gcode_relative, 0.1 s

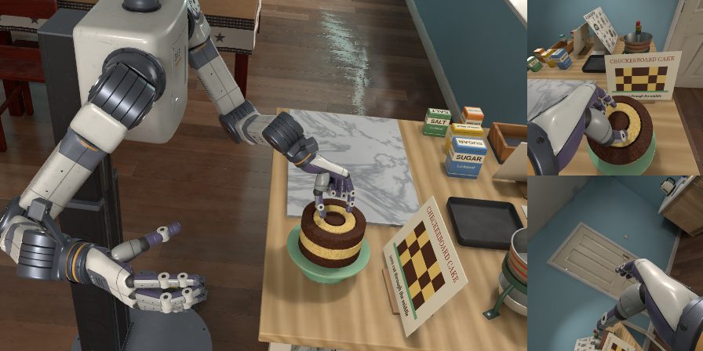R 255 -560 1276, 89 42 17, 43 -90 2, 96, tips 15 -12 123, 21 106 124, 4 106 125, -13 107 122, -28 104 102. L 516 -102 1023, 24 -44 -86, -88 -47 0, 35, tips 14 -12 125, 15 -78 126, 6 -45 63, -10 -42 56, -22 -42 51. Base. Camera 383 -1148 1874, -3 80 -60, 99 10 8

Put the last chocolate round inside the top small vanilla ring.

T2 G91 G1 X1.4 Y7.4 Z14.2 A-0.5 B-0.3 C0.8 S39.8
T2 M100 (thumb) 0.5 -1.1 0.0
T2 M100 (middle) 0.0 0.2 2.0
T2 M100 (ring) 0.0 1.0 2.3
